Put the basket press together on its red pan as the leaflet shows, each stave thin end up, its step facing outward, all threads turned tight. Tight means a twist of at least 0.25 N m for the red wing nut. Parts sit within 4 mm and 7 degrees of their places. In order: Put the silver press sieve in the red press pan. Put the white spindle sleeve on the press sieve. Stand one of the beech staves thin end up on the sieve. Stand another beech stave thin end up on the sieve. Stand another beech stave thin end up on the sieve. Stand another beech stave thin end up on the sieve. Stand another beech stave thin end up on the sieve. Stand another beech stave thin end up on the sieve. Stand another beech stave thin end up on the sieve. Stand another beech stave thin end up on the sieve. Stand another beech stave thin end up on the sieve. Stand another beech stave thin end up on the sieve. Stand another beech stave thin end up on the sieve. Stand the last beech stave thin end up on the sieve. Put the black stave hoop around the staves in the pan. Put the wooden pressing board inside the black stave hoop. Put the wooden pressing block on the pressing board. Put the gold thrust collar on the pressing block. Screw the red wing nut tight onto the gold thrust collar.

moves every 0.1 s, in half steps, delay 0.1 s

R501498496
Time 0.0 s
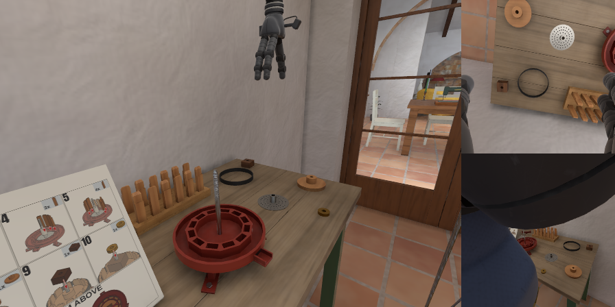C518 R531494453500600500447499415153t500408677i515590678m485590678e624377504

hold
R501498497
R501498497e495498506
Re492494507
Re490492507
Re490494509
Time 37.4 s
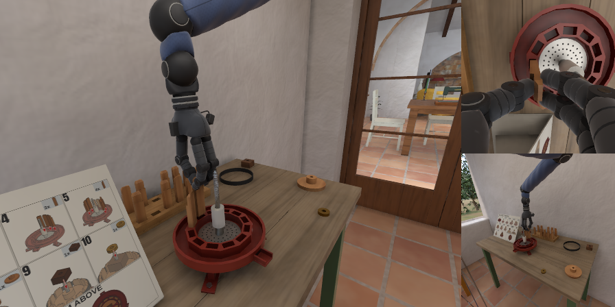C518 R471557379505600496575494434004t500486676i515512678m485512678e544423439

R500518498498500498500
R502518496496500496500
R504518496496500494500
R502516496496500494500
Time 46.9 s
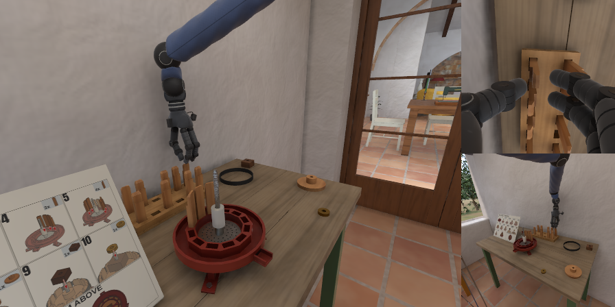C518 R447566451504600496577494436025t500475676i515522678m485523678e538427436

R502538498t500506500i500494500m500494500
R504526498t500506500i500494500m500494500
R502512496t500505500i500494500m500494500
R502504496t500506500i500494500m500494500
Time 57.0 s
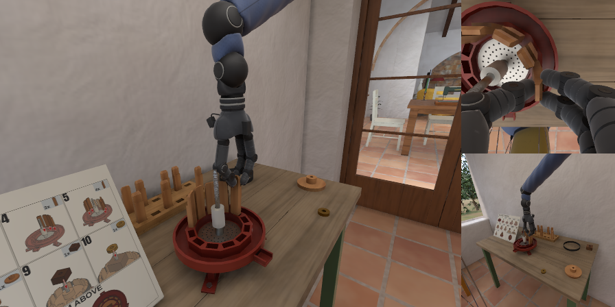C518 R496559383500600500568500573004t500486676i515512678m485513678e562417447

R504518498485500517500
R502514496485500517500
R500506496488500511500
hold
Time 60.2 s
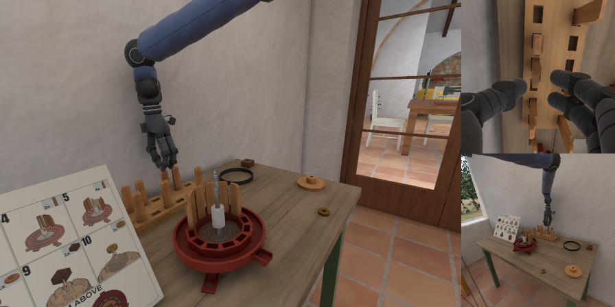C518 R431565433504600496577494436026t500475677i515524678m485523678e525431427

hold
R500520498t500504500i500496500m500497500
R498540498502498498500t500505500i500495500m500496500
R500540496t500505500i500495500
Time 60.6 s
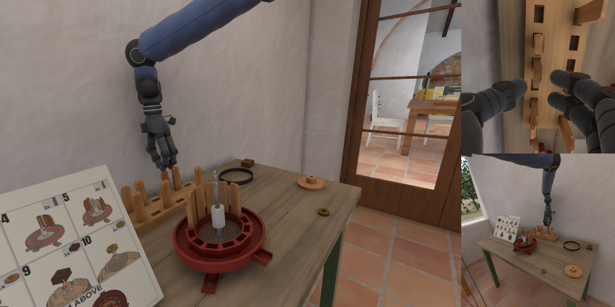C518 R430567433504600496577495436025t500476677i515523678m485523678e525432426

R500526496t500505500i500495500m500496501
R504512498t500505500i500495500m500496501
R504502496t500505500i500495500m500495500
Rt500505500i500495500m500494500
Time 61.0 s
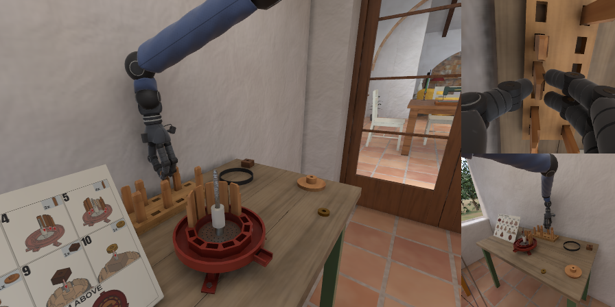C518 R430574434505600497577494437012t500483677i515516678m485518678e522437424

R502494498t500505500i500495500m500494500
R502476498t500501500i500499500m500499500
R502454496500502500500t500505497i500496498m500496498
R504418490500508500500t500511495i500492496m500492496
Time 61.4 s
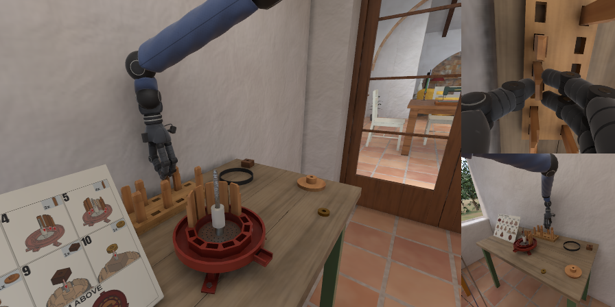C518 R430573434505600497577494437006t500486677i515513679m485514679e523436424

R507392478500514500500t500514493i500490495m500489495
R512384453500532500500
R517394429500550500500i500490496e531462523
R520420413502564500500e525476517
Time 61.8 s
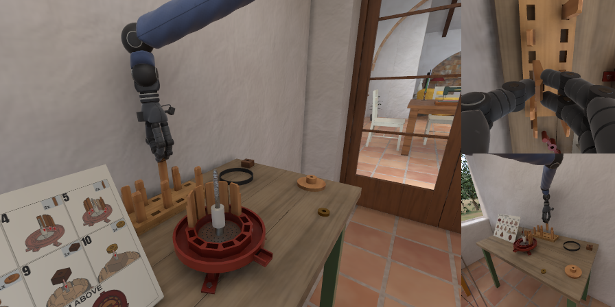C518 R431553429503600496569495428004t500487676i515512677m485513678e530426430

R522446403502570500500
R524466401500572498500
R524478399500572500500
R524486401500572500500
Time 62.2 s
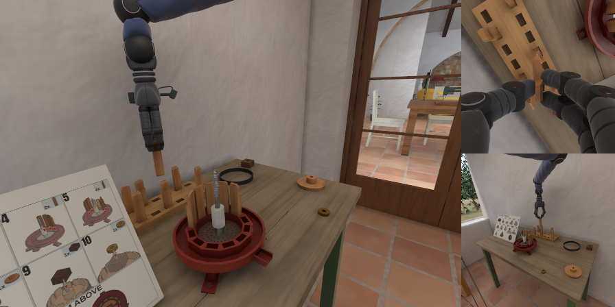C518 R436540410500600497527497404003t500487676i515512677m485513678e536423435

R526488403500572498500e494518494
R530490405500572498500e490516492
R534490404500572498500e490518492
R540492408500572498500e490518492
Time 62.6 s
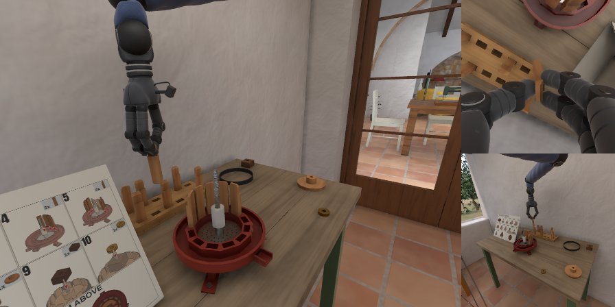C518 R441538390499600499474498404003t500487676i515512677m485513678e536426434

R548492414502572498500
R556494419502572498500e496514496
R573502429500570498500e504488504
R583516442500566498500e510462510
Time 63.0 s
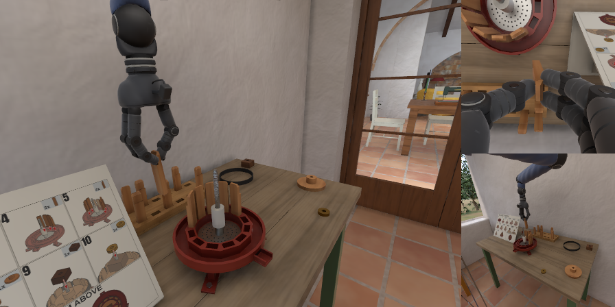C518 R451537372499600500428500430003t500487676i515512677m485513678e535429433

R574546459500552498500e504464506
R553572474500536498500e496498498
R527574487498518498500
R510554496
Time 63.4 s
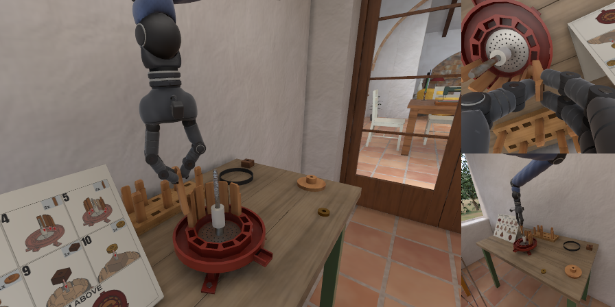C518 R465546363500600501407501463003t500487676i515512677m485513678e534424434

R504528498
R502506498500500500500
hold
hold
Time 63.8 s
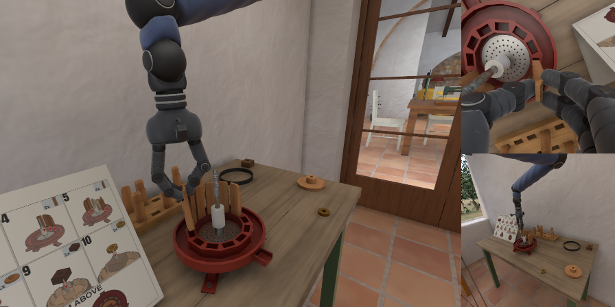C518 R466554362501600500406501465003t500487676i515512677m485513678e534428433

R504508498500508502500
R504518498500514502500
R504524498500512502500
R502522498502504500500
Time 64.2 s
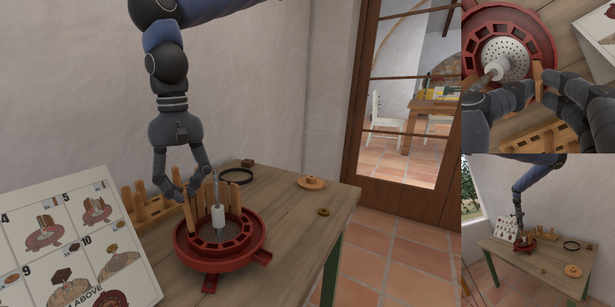C518 R467556362500600500405500470003t500487676i515512677m485513678e535430433

R502520498504500492500
R502516496505500484500e457500472
R504516496505500480500e444490462
R502514498507500480500e440480459
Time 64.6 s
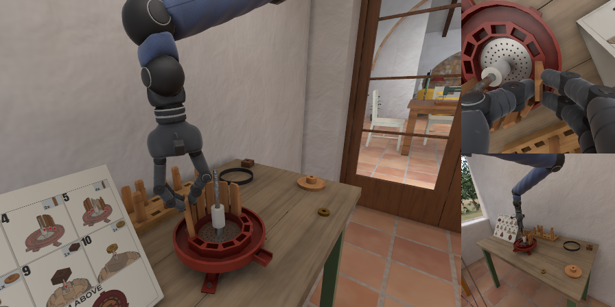C518 R467561363506600502404506472003t500487676i515512677m485513678e530431430

R502506500505500486500e455482468
hold
hold
Rt500514494i500492497
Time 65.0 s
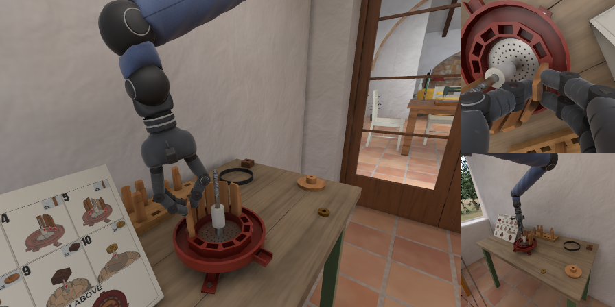C518 R467563363516599505405516472004t500486676i515512677m485513677e522428424

hold
hold
R502500496t500507497i500496499m500495498
Rt500500499i500499500m500499500
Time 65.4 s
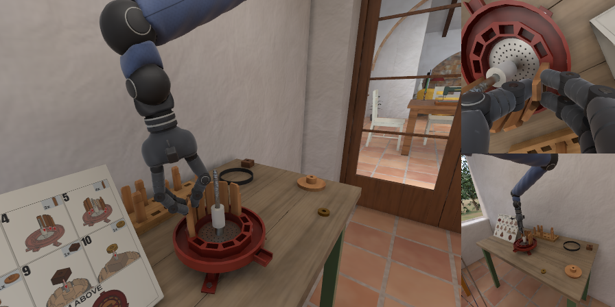C518 R467563363515599505405516472004t500486676i515512677m485513677e522428424

R502498498t500499500i500501500m500502500
R500492498t500498500i500503500m500503500
R500474498t500497500i500504500m500504500
R500456498t500492500i500508500m500508500e496460500
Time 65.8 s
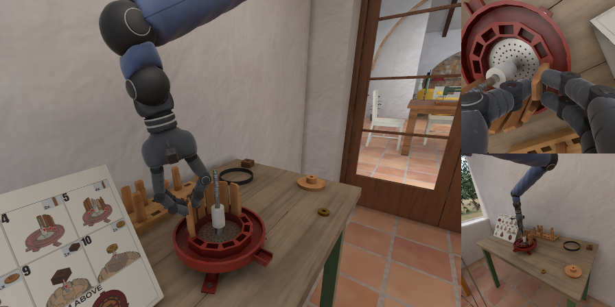C518 R467563363516599505405516472008t500484677i515513677m485515678e522428424

R488448507500506502500i500509500m500508500e498444502
R471450519500514504500t500495500e502454504
R442470543498530506500i500504501e510486510
R415490562498542510500t500499500e508508508
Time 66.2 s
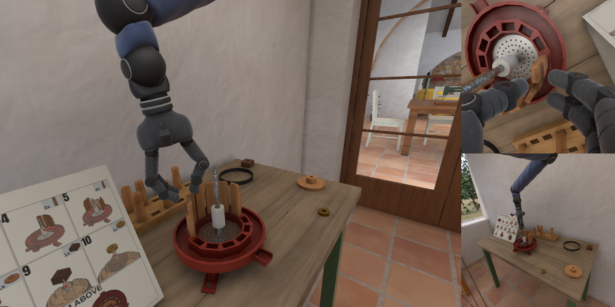C518 R464554365514599504404515477024t500476677i515522677m485523678e522419425

R401510574499548512500e504524504
R393512577501550514500e496524496
R397522573503552514500e487532489
R397522573503552514500e481532483
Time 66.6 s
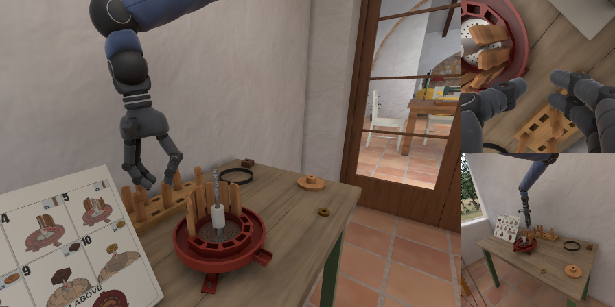C518 R444555380508600499401508510026t500475677i515524678m485524678e522421425

R401524570505550514500
R405524568507546514500
R411522562509542514500
R422522554509538512500
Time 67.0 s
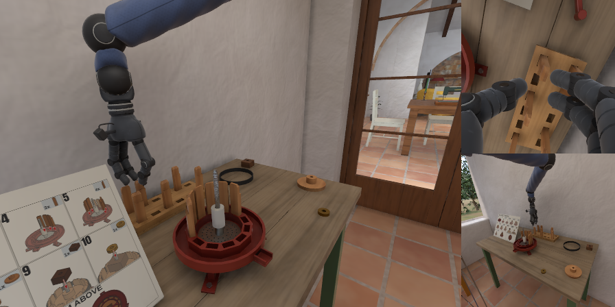C518 R422560395500600500411500545026t500475677i515524678m485524678e517428420

R446518536506528510500
R471514519504516506500
R488506509
R498500498502502504500
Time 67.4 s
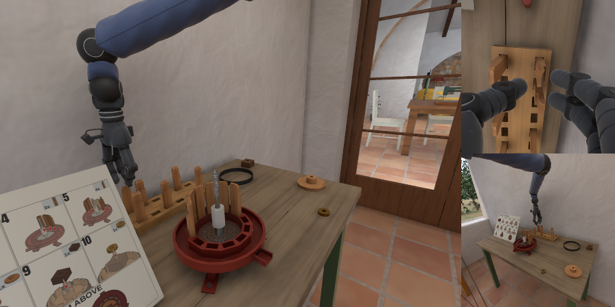C518 R409565405496600503422495563026t500475677i515524678m485524678e512434415

hold
hold
R500520498500500500500t500505500i500495500m500497501
R500540498t500506500m500496501
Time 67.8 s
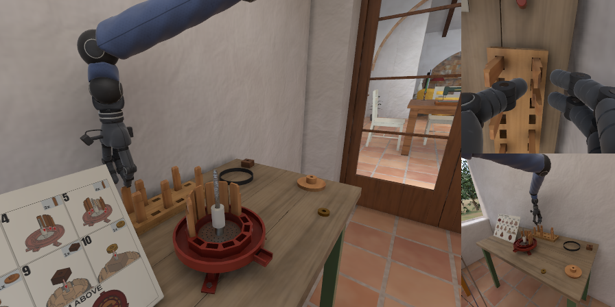C518 R409565405494600504423493563026t500475677i515524678m485524678e512434415

R502540496498502500500t500506500i500494500m500495500
R500524496t500506500i500494500m500494500
R502512498t500506500i500494500m500494500
R504502498t500506500i500494500m500494500
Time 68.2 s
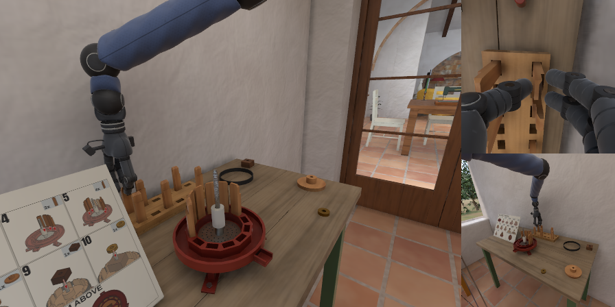C518 R408573405495600503424494564013t500482677i515517678m485519678e511440413

Rt500506500i500494500m500494500
R502494498t500502499i500498499m500498499
R500478498t500506497i500495498m500495498
R502454496502498500500t500511494i500491496m500492496
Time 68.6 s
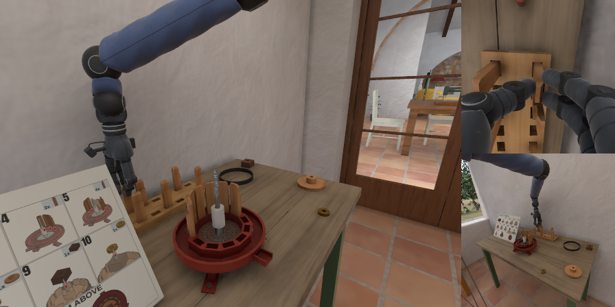C518 R409574405494600503424494564006t500486678i515514679m485514679e511440413

R508418494502496500500t500514493i500489495m500490495e509456516
R517394487500490500500m500490496e515440525
R535382476498478498500i500488495e525430533
R557388465498466496500e538432538
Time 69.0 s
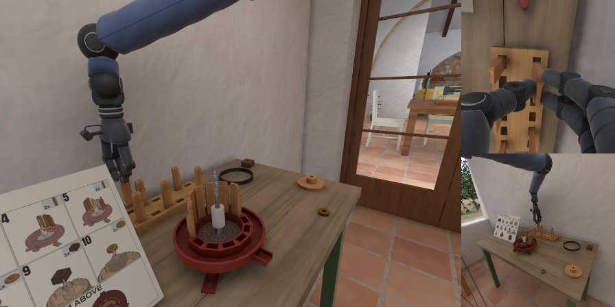C518 R410559404493600504421493561003t500488676i515513678m485513678e515430418

R574402455498452496500
R590422444498442494500
R599440436500436492500
R607454431500432492500e543460530
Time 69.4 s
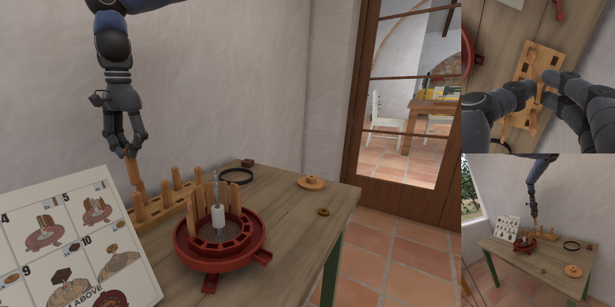C518 R425539395494600501406494533003t500488676i515513678m485513678e526417428

R607462427498428492500e539464524
R607466425498428492500e535474520
R607472421500428492500e527480515
R602474417502428494500e514478507
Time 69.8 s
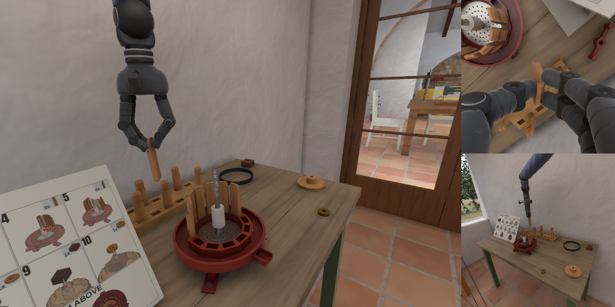C518 R447531381497600500402497482003t500488676i515513678m485513678e535409434

R592482412502430494500e500484500
R576496411500436494500e483494489
R557534421500450494500e473518485
R539570440500464496500e467538481
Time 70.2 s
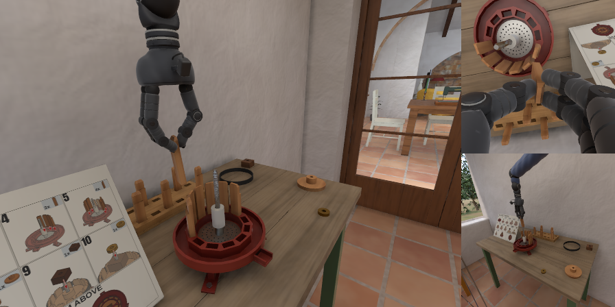C518 R466527363499600501422500437003t500488676i515513678m485513678e536405434

R524598461500476496500
R515606479500486498500
R510588490t500509496i500494497m500490496
R506556496t500508497i500499500m500488495
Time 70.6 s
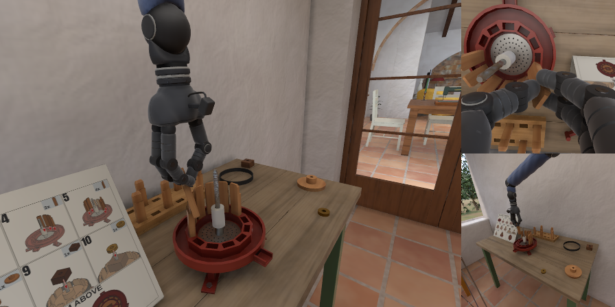C518 R471546355501600501436502423000t500492674i515505675m485513678e529415430

R502524496
R504506496
hold
hold
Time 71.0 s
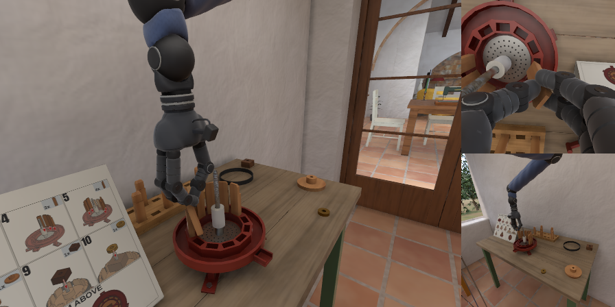C518 R472554354501600501436502423000t500492675i515506676m485513678e528420430

R502500498498482502500e508498506
R504502500496464504500
R508504500492446506500
R510508500488434507500m500487495e537500524
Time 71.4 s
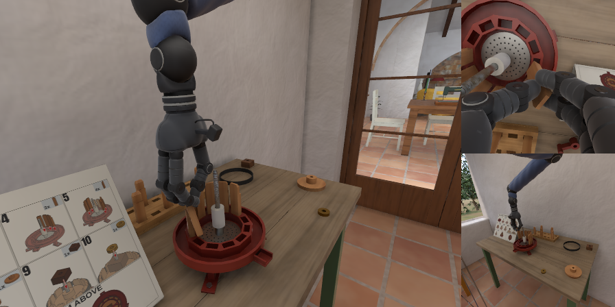C518 R472555354500600500447500415000t500492675i515506676m485513678e530420431

R508512500490442506500
R504512500492460504500
R502516498496478502500t500508497m500486494
R502518498
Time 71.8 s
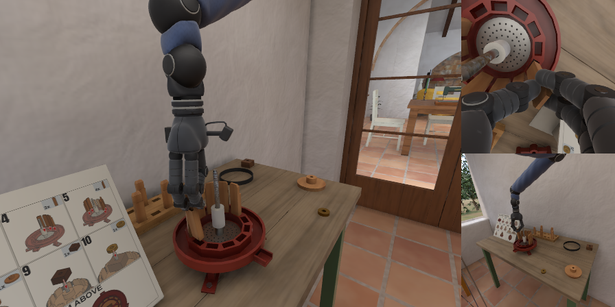C518 R473557355497600492484492402000t500492675i515506676m485513678e535420434

R504518496510500502500
R504516498520502501500
R504514496524502501500
R506514498524502499500e444500462
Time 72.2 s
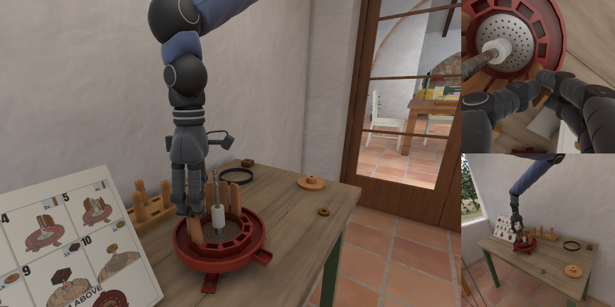C518 R473562355497600498487498401000t500492675i515506676m485514678e531422431

R506508498516500499500m500484493
hold
R502496502t500510495i500496498m500488495
hold
